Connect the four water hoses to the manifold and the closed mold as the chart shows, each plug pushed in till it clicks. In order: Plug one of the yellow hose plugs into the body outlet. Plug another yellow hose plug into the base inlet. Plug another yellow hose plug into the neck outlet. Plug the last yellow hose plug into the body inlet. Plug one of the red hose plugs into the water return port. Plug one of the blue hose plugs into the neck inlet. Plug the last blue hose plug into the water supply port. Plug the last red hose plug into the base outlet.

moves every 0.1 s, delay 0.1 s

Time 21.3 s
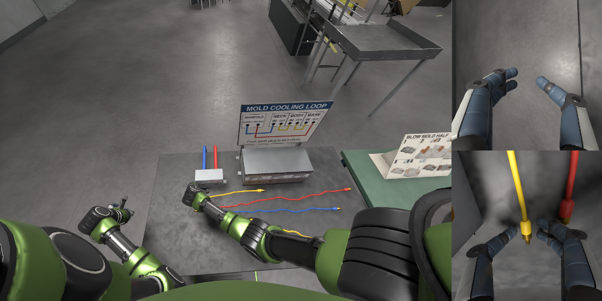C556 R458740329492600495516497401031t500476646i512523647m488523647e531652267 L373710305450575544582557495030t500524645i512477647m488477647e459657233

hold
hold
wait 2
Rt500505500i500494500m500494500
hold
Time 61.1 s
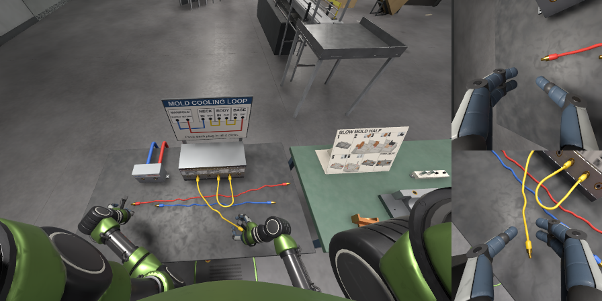C556 R515712290455576546557485581030t500476645i512523647m488522647e568643199 L372709305450574544581558495030t500524645i512477647m488477647e457657234

B499491500
hold
hold
hold
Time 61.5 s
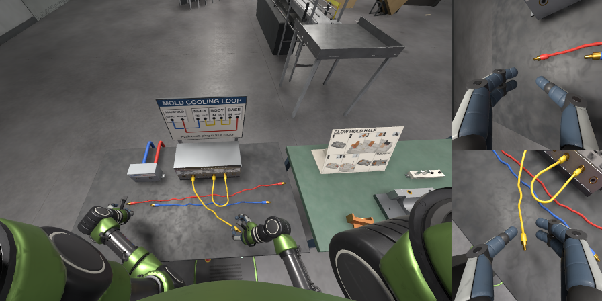C556 R515712290455577546557485581030t500476645i512523647m488522647e568643199 L372709305450575544582558495030t500524645i512477647m488477647e457657234

hold
hold
R503504499501500501500
R502508499
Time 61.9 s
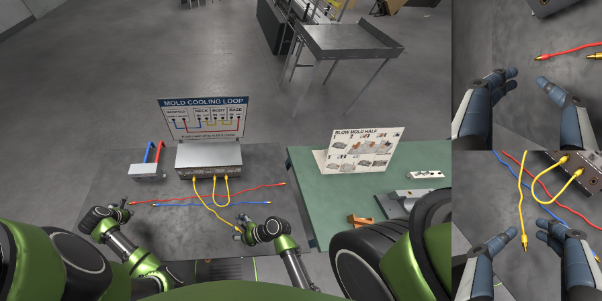C556 R516712290455577546557485581030t500476645i512523647m488522647e570643198 L373710305450575544582557495030t500524645i512477647m488477647e459657234

R501514500498501497500
R501518501493502492500
R501519501489502487500
R501518501486502484500
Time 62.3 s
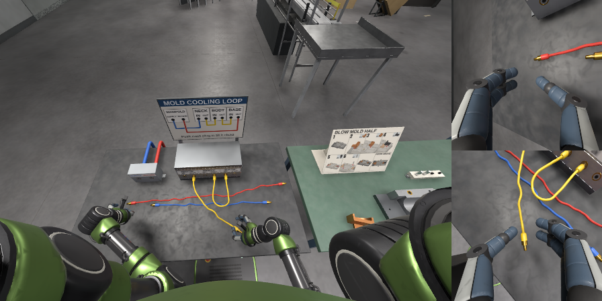C556 R516716291457578545557485581030t500476645i512523647m488522647e570644200 L373710306450575544582558495030t500524645i512477647m488477647e458657234

R501515501484501482500
R500513501483501482500
R500511501483500482500
R499511501483500482500
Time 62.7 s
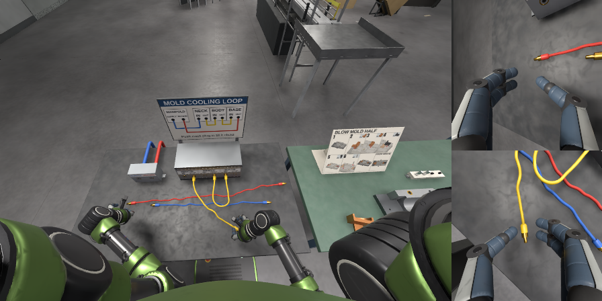C556 R516722290474591532556488582030t500476645i512523647m488522647e574648210 L373710305450575544582558495030t500524645i512477647m488477647e458657234

R499510501483500482500
R499510501483500482500
R499511502484500483500
R499512502485500485500
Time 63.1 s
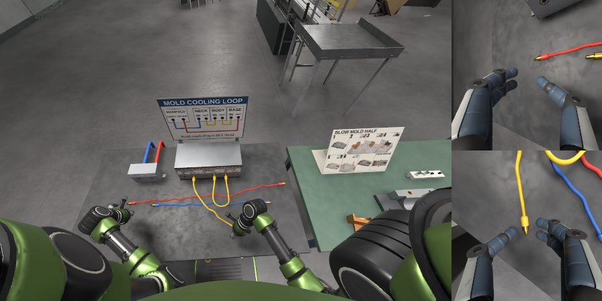C556 R517726290496599512553493584030t500476645i512523647m488522647e570655227 L373710305450575544582558495030t500524645i512477647m488477647e458657234

R500513501489500489500
R500511500492500493500
R500507499496500496500
hold
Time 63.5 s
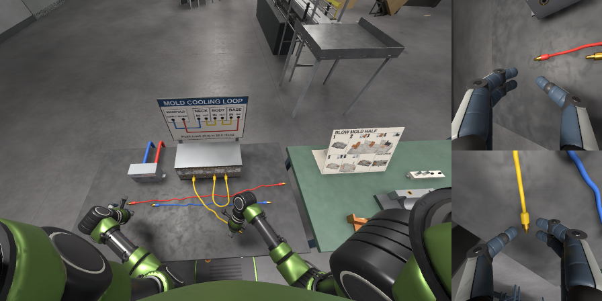C556 R517730290507600500553496585030t500476645i512523647m488522647e567656234 L373710305450575544582558495030t500524645i512477647m488477647e458657233

hold
hold
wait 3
R501502500
R501506499
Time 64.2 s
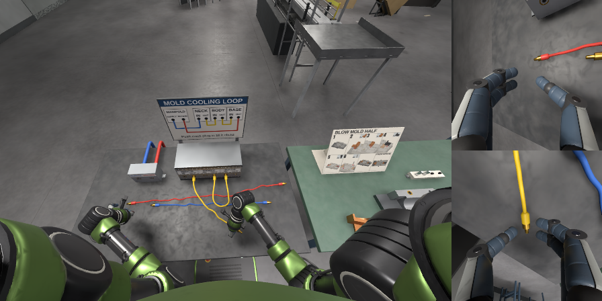C556 R517730290509600498553497585030t500476645i512523647m488522647e566657235 L373710305450575544582558495030t500524645i512477647m488477647e458657234

R501512499
R500517499500499500500
R500521499
R500522499
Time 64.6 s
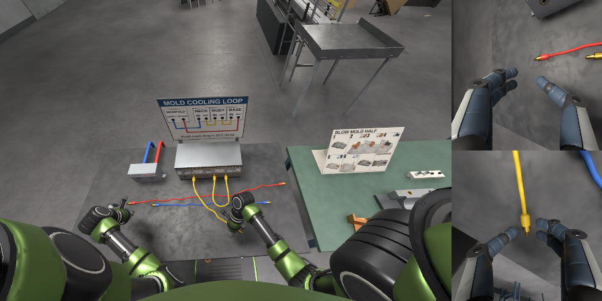C556 R517734291509600498552497585030t500476645i512523647m488522647e565657236 L373710305450575544582558495030t500524645i512477647m488477647e458657234

R501518499
R501513499
R501507499
hold
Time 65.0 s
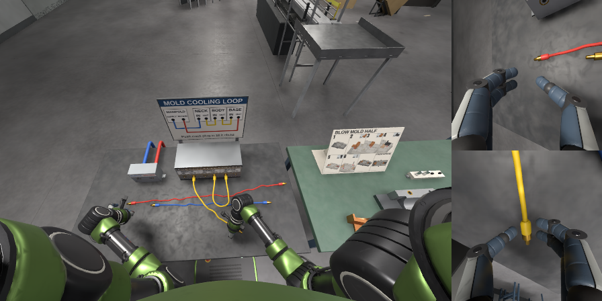C556 R517740290509600498552497585030t500476645i512523647m488522647e565657237 L373710305450575544582558495030t500524645i512477647m488477647e458657234

hold
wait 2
Rt500505500i500494500m500495500
hold
Ri500494500m500495500
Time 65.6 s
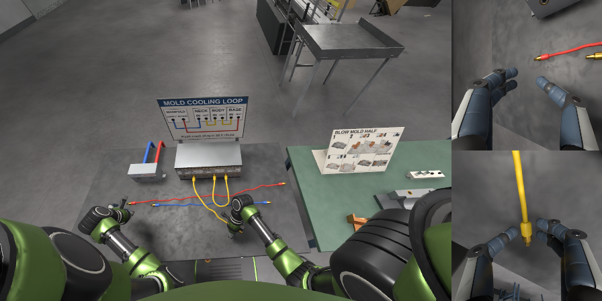C556 R517740290509600498552497585026t500478645i512521647m488521647e565657237 L373710305450575544582558495030t500524645i512477647m488477647e458657234

Rt500505500i500494500m500495500
Rt500504500i500494500m500495500
Rt500505500i500494500m500495500
Rt500499500i500499500m500497500
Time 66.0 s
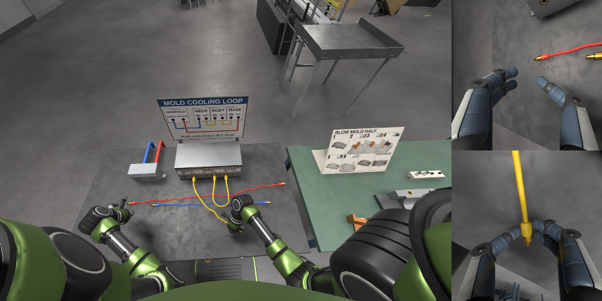C556 R517740290509600498552497585016t500483645i512516647m488516647e565657237 L373710305450575544582558495030t500524645i512477647m488477647e458657234

Rt500512495i500490496m500491496
Rt500523488i500481491m500482491
Rt500532481i500474487m500475487
Rt500530483
